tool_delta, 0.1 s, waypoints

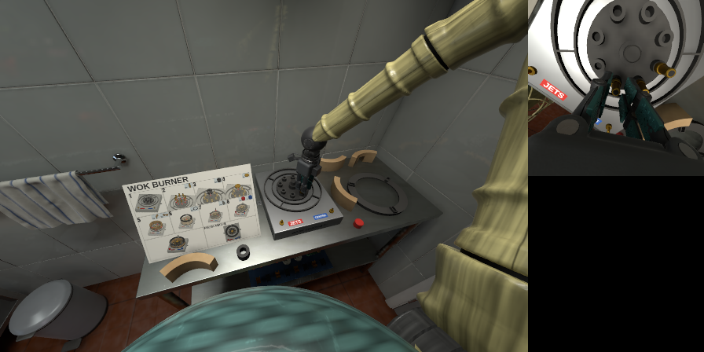R 169 551 518, 0 100 0, 72 0 70, 23. Base. Camera 679, 0 69 72, 100 0 0

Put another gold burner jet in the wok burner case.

R513497480500499500500 B500500500
